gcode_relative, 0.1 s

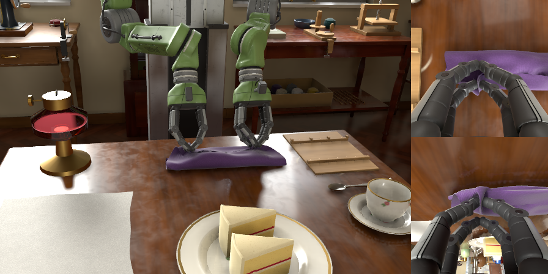R 423 -76 808, 47 -1 -88, 3 100 0, 0, tips 18 -5 147, 18 11 147, -18 5 148, -18 -4 148. L 424 90 808, 47 -1 -88, -2 -100 0, 0, tips 18 4 147, 18 -6 149, -18 -8 147, -18 6 147. Base. Camera 1274 -225 1247, -88 20 -43, 20 98 3

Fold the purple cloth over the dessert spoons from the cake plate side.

T1 G91 G1 X-1.5 Y0.0 Z2.1 A0.0 B0.8 C0.0 S0.0
T1 M100 (thumb) 0.0 -15.0 4.5
T1 M100 (index) 0.0 16.0 6.5
T1 M100 (middle) 0.0 18.0 7.0
T1 M100 (ring) 0.0 -18.5 7.5
T2 G91 G1 X-0.9 Y0.0 Z2.2
T2 M100 (thumb) 0.0 23.0 5.5
T2 M100 (index) 0.0 -27.0 8.5
T2 M100 (middle) 0.0 -25.0 8.0
T2 M100 (ring) 0.0 25.5 8.0
